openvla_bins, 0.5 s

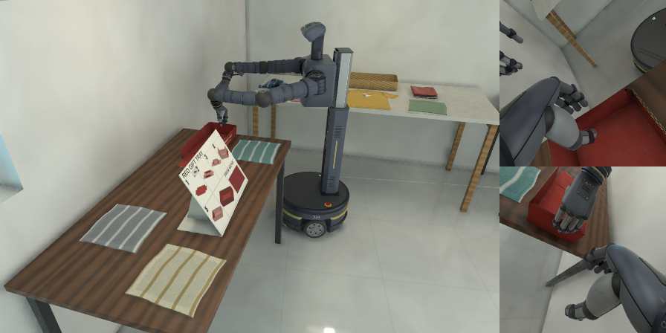R -166 -431 2298, 2 87 50, -50 44 -74, 72, tips 15 3 125, 21 90 126, 4 91 125, -12 91 121, -28 92 108. L -165 -266 2158, -3 92 38, -32 35 -88, 40, tips 15 -18 125, 21 -72 125, 4 -73 125, -12 -73 121, -27 -75 109. Base. Camera 1703, -1 -87 -50

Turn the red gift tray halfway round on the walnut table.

128 128 128 128 128 128 193 128 128 128 128 128 128 128 128 128 128 128 128 128 128 128 128 147 139 128 128 128 72 129 122 127 128 132 128 128 132 128 128 130 128 128 130 128 128 128 128
